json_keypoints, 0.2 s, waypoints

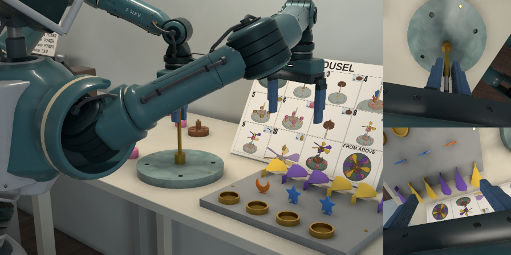R 505 -309 178, 0 0 -100, 0 100 0, 110. L 421 -22 129, 0 1 -100, -98 -18 0, 17. Base. Camera -432 -1010 496, 64 71 -29, 74 -67 -1
{"right": {"points": [505.4, -308.7, 298.1, 505.4, -373.6, 178.1, 505.4, -243.6, 178.2]}, "left": {"points": [420.8, -22.6, 249.0, 402.8, -25.2, 129.0, 438.9, -18.7, 129.0]}, "base": [0.0, 0.0, 0.000]}

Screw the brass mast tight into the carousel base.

{"right": {"points": [505.3, -308.6, 298.1, 505.3, -373.6, 178.1, 505.3, -243.6, 178.2]}, "left": {"points": [420.0, -22.8, 249.2, 402.3, -26.5, 129.2, 438.0, -18.4, 129.3]}, "base": [0.1, 0.0, 0.000]}
